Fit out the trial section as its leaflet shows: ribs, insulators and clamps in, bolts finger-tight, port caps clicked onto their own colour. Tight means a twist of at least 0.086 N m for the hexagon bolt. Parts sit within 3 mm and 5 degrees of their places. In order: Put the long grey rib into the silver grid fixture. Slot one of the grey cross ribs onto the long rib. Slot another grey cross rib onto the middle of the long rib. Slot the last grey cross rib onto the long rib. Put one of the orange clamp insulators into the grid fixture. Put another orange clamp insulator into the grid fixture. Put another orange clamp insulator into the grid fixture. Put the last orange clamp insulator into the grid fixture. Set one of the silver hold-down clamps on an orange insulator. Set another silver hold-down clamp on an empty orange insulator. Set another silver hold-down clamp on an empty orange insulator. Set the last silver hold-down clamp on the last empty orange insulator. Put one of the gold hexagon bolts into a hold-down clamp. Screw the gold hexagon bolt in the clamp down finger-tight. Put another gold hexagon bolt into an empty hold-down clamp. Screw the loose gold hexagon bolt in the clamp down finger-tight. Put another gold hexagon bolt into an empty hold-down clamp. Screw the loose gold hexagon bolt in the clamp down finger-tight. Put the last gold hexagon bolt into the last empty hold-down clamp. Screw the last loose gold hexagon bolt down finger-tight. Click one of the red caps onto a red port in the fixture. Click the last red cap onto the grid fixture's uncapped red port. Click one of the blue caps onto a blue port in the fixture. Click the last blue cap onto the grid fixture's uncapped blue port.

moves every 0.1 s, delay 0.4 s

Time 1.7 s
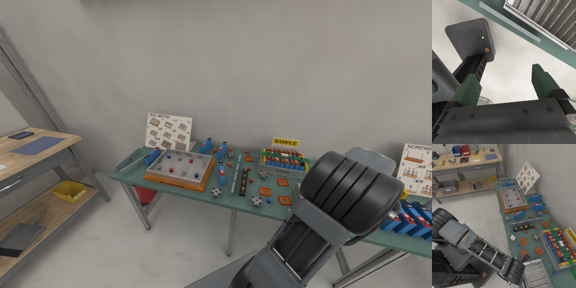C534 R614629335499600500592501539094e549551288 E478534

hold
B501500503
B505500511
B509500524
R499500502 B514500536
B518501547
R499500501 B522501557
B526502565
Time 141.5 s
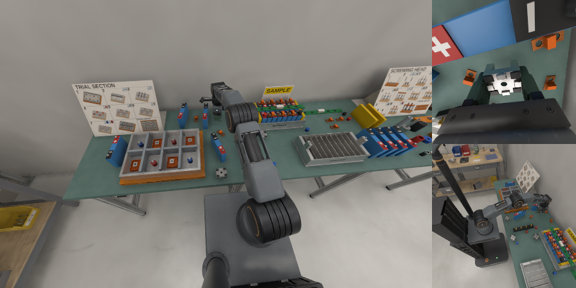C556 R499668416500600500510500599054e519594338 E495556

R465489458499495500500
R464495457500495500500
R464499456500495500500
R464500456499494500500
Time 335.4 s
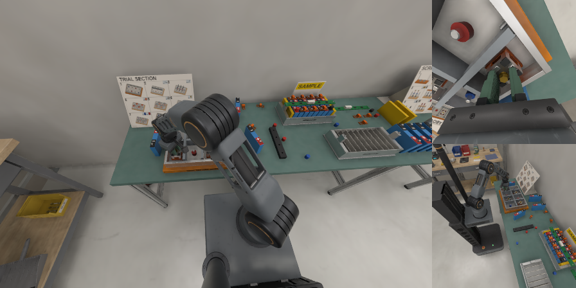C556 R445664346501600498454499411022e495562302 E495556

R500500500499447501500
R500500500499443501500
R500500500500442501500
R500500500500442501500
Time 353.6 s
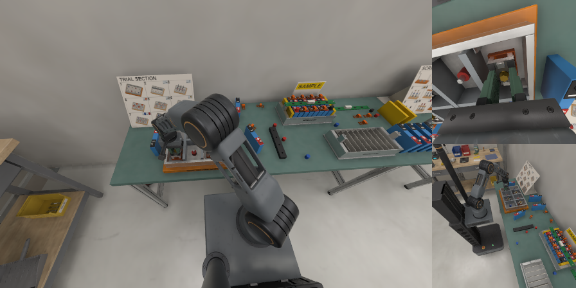C556 R445664346502600498400502496022e495562302 E495556

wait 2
R501499500500502500500
R501499500500515500500
R501499500500532500500
R500499500501546500500
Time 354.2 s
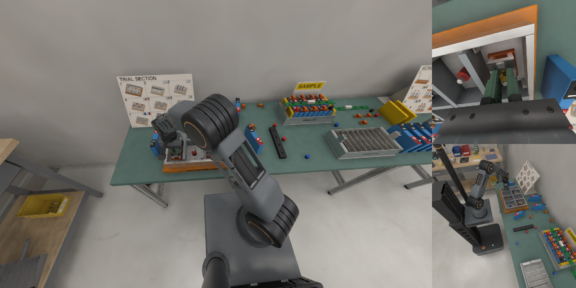C556 R445664346502600498400502495013e495562302 E495556

R500499500501553499500
R500499500501556499500
R500499500500557499500
R500499500500557499500
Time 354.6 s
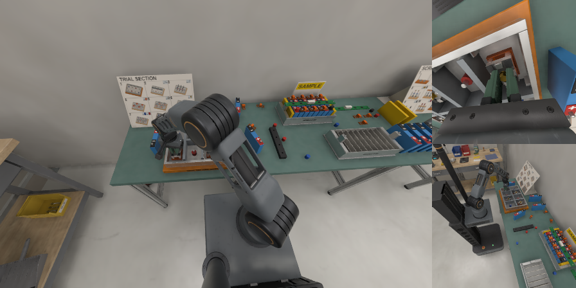C556 R445664346502600498402502518012e495562302 E495556

R500499500501558499500
R500499500501558499500
R500499500501557499500
R500499500501557499500
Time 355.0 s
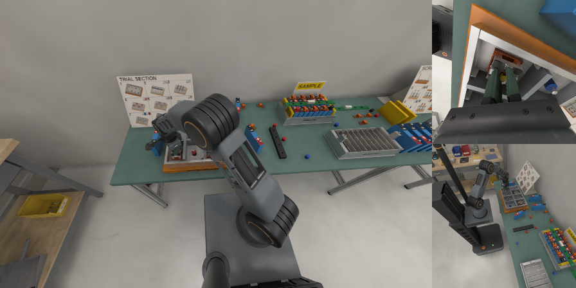C556 R445664346501600498444503583012e495562302 E495556

R500499501501558499500
R500499501501558499500
R500499501501558499500
R500499501501558499500
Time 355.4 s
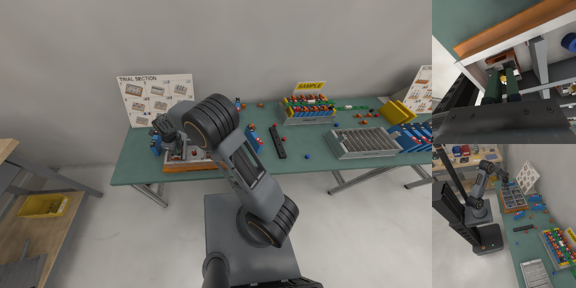C556 R445664346502600498524502597012e495562302 E495556

R500499501501557499500
R500499501501557499500
R500499501501557499500
R501499501501558499500
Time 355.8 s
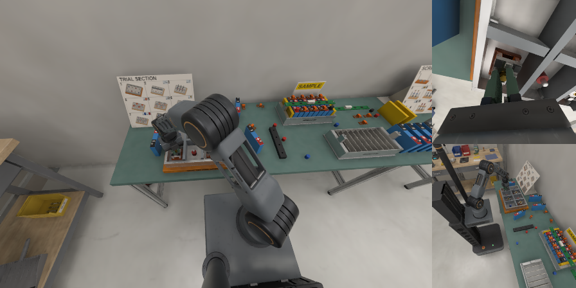C556 R445664346502600498588499547012e495562303 E495556

R501499501501558499500
R501499501501558499500
R501499501501558499500
R501499501501557499500
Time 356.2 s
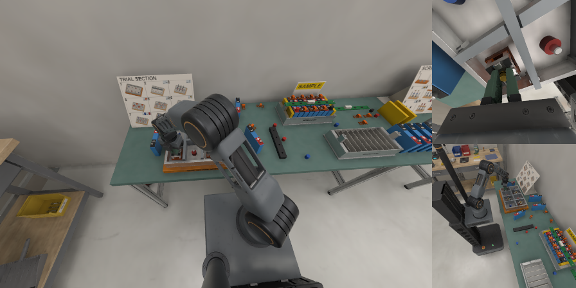C556 R445664346502600497594497467012e495562303 E495556

R501499501501557498500
R501499500501554498500
R501499500501547499500
R501499500501530499500
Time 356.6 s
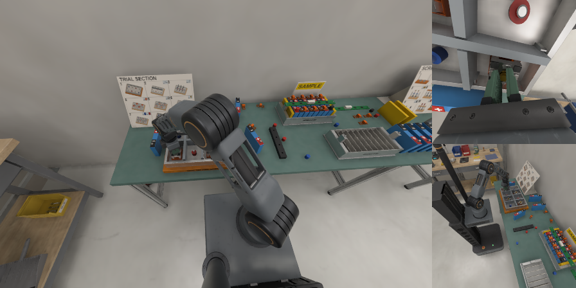C556 R445664346501600497538497407012e495562303 E495556

R501499500500513499500
hold
R501499500500500500500
hold
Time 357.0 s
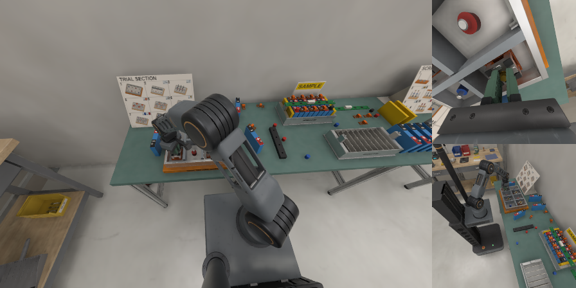C556 R445664346501600498463498407012e495562302 E495556

R501499500500500500510
hold
hold
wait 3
R500500500500499500500
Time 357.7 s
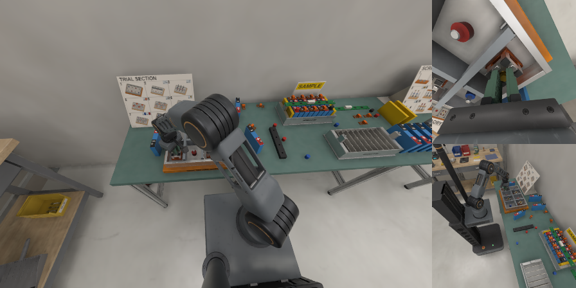C556 R445664346502600498453499412012e495562303 E495556

R500500500500493500500
R500500500500486500500
R500500500500477500500
R500500500500469501500
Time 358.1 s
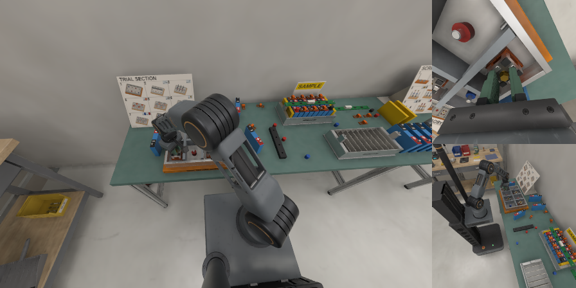C556 R445664346502600498453499412022e495562302 E495556

R500500500499459501500
R500500500499450501500
R500500500499444501500
R500500500499442501500
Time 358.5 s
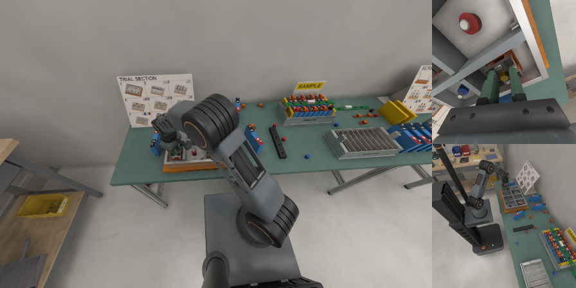C556 R445664346502600498476499403022e495562302 E495556

R500500500499442501500
R501500500500443501500
R501500500500443501500
R500500500499442501500
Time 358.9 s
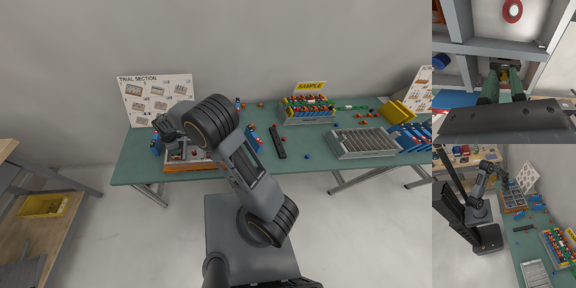C556 R445664346502600498548497412022e495562302 E495556

R499500500499443501500
R500500500499443501500
R501499500499443501500
R500500500500442501500
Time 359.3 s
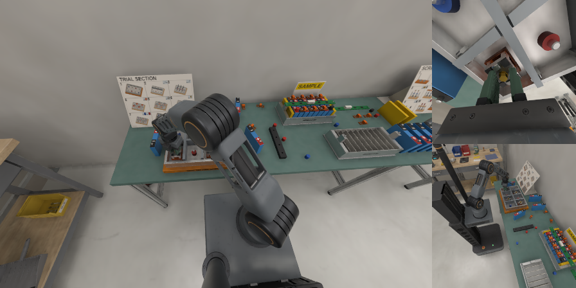C556 R445664346501600498597498476022e495562302 E495556

R500500500500442501500
R500500500500442500500
R500500500499443500500
R500500500499443501500
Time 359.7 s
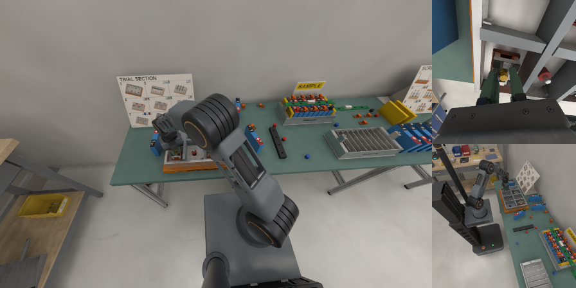C556 R445664346501600498583500556022e495562303 E495556

R500500500499443501500
R500499500499442501500
R500500500499442501500
R500500500499443501500
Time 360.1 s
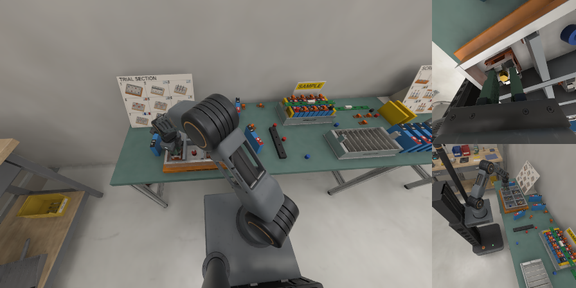C556 R445664346502600498514502599022e495562302 E495556

R501500500500443501500
R500500500500443501500
R500500500500450501500
R500500500499460501500
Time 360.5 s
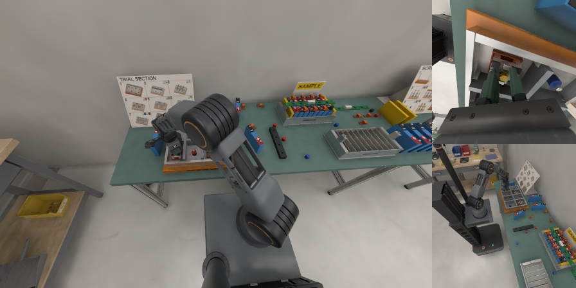C556 R445664346502600498436503577022e495562303 E495556

R500500500499475500500
R500500500500490500500
hold
R501499500500500500478
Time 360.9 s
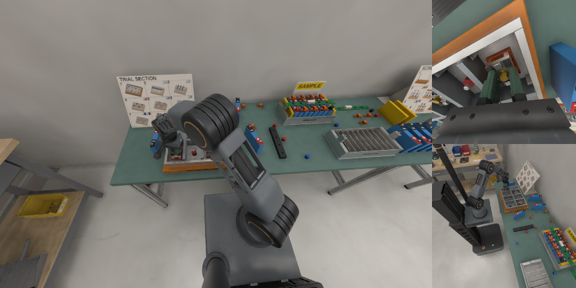C556 R445664346502600498401502511022e495562302 E495556

hold
hold
hold
R500500500
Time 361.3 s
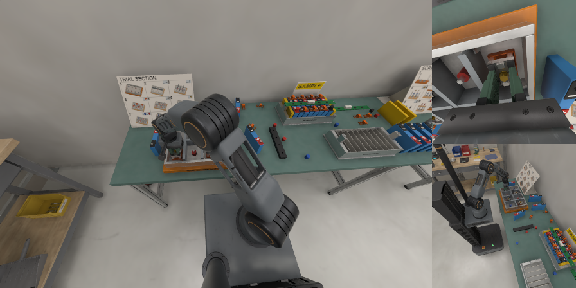C556 R445664346502600498400502496022e495562302 E495556

hold
R500500500500501500500
R501500500500511500500
R501500500500524500500
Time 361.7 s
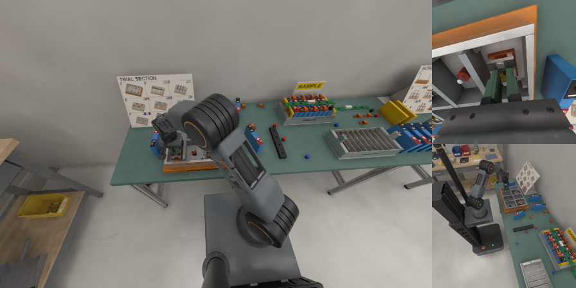C556 R445663346502600498400502496012e495562302 E495556

R501500500501539499500
R500500500501550499500
R500500500501555499500
R500500500501557499500
R500500500501557499500
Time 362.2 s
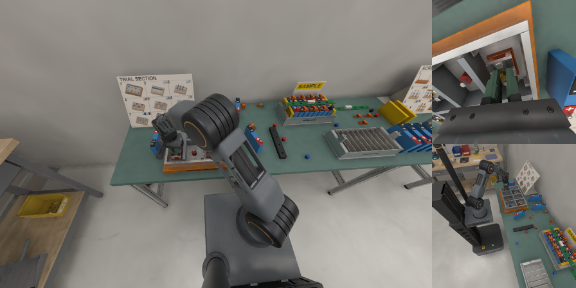C556 R445664346501600498401502512012e495562303 E495556

R500500500500558499500
R500500500500558499500
R500500500501558499500
R500500500501558499500
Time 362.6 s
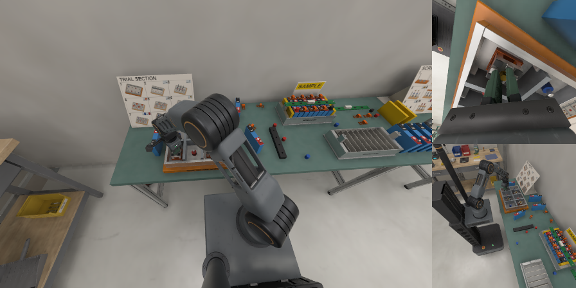C556 R445664346502600498437502578012e495562302 E495556

R500500501501557499500
R500500501501557499500
R500500501501557499500
R500500501501557499500
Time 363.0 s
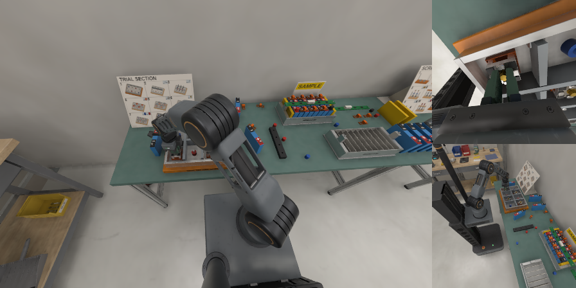C556 R445664346502600498516502599012e495562302 E495556

R500500501501558499500
R500500501501558499500
R500500501501558499500
R501500501501558499500
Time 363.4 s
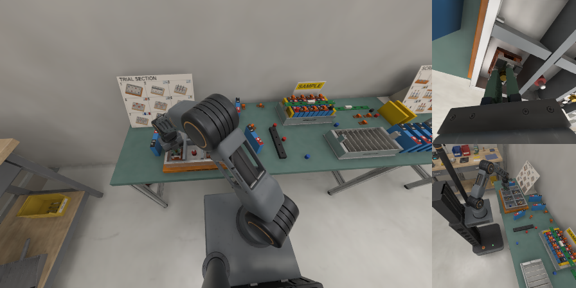C556 R445664346502600498584500555012e495562303 E495556

R501499501501558499500
R501499501501557499500
R501499501501557499500
R501499501501549499500
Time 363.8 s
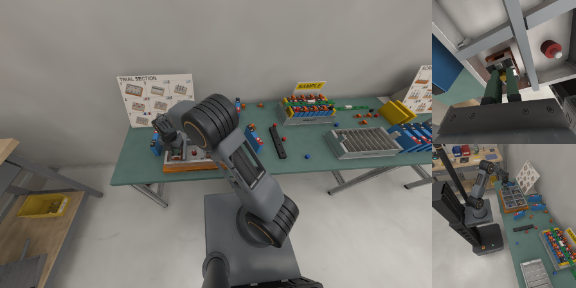C556 R445664346502600498597498474012e495562303 E495556

R501499500501540499500
R501499500501534499500
R501499500501531499500
R501499500500527499500
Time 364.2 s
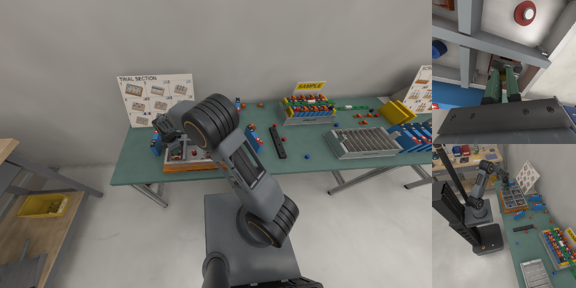C556 R445664346501600498546497411012e495562303 E495556

R501499500500521499500
R501499500500513499500
hold
hold
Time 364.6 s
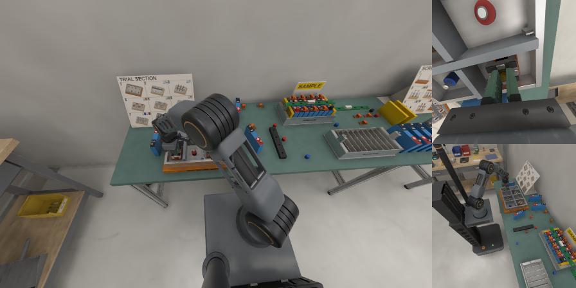C556 R445664346501600498495498400012e495562302 E495556

R501499500500501500512
hold
hold
hold
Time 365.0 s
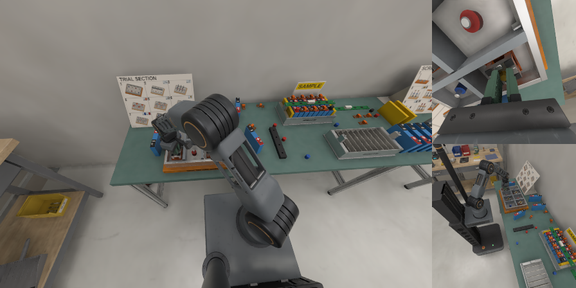C556 R445664346502600498475498403012e495562302 E495556

hold
R500500500
R500500500
R502492501500499500500
R505482502500499500514
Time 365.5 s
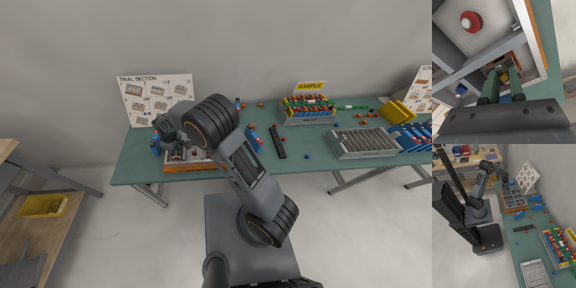C556 R445663346502600498474498403024e495562302 E495556

R518477507500496500500
R533478514500492500500
R545484519500489500500
R551490520500488500500
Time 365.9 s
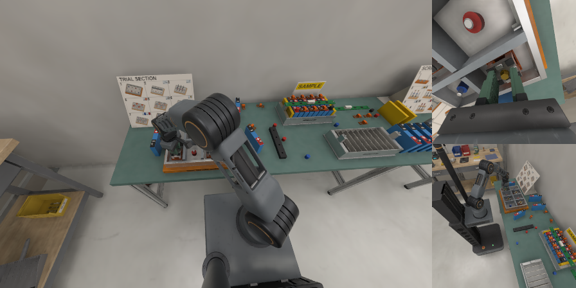C556 R446661346502600498475498403028e496562302 E495556

R552495520500487500500
R552497521500487500500
R552499521501487500500
R552500521501488500500
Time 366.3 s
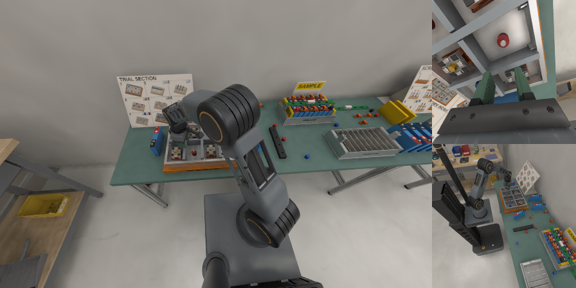C556 R460653352502600498487498401038e504555301 E495556

R553500521500488499500
R552500522500487499500
R553500522500487499500
R552500521501487500500
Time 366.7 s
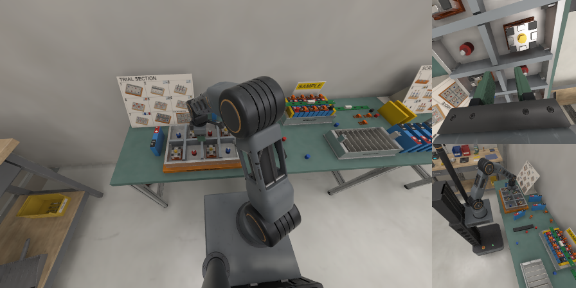C556 R482652361501600499506499400038e514552303 E495556

R553500521501487500500
R552500521500488499500
R552500521500488499500
R552500521500487500500
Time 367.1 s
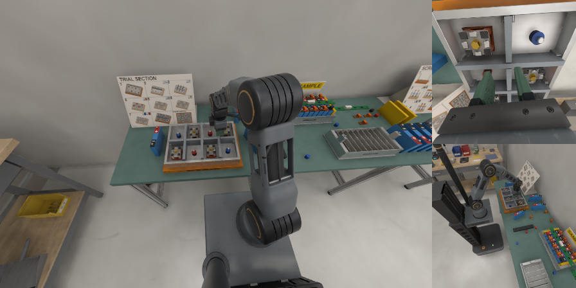C556 R504652370501600499524499403038e523551306 E495556

R553499521500487500500
R553500521500487499500
R552500521500488499500
R552500521500488500500
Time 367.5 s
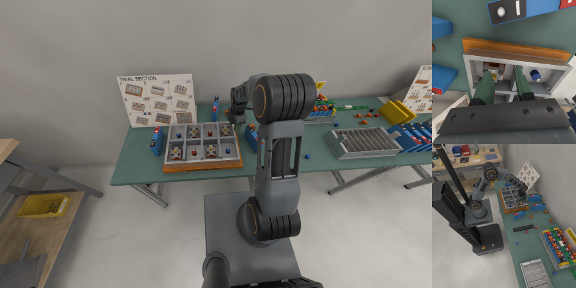C556 R525652379501600499541499409038e532553310 E495556

R552500521501487500500
R552501522501487500500
R552502521500487499500
R552504521500488499500
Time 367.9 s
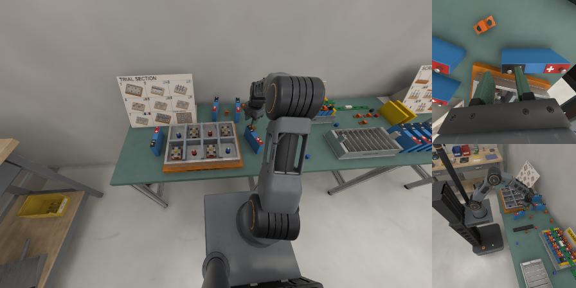C556 R547652388501600499557499418038e541557316 E495556

R551509521500488500500
R549515520500488500500
R542526517500490500500
R533534513500492500500
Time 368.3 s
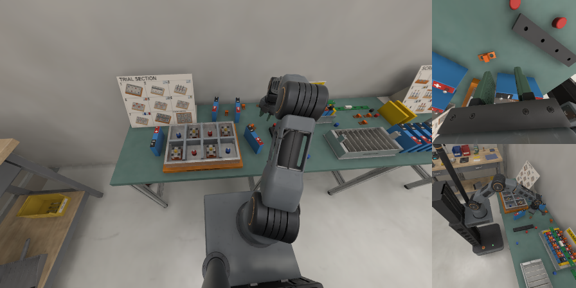C556 R569653398501600500572499430038e550565322 E495556

R520534509501495499500
R508528505501498499500
R501517501
R500507500500500500500
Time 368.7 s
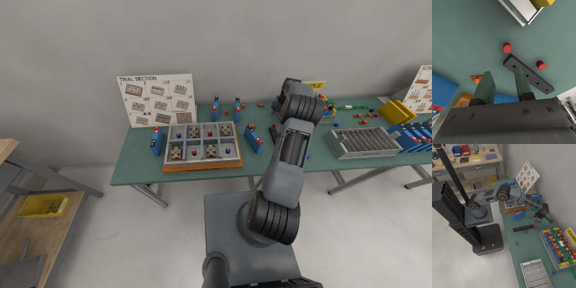C556 R588661405500600499582500443038e561580330 E495556

hold
hold
R498508500
R497516499
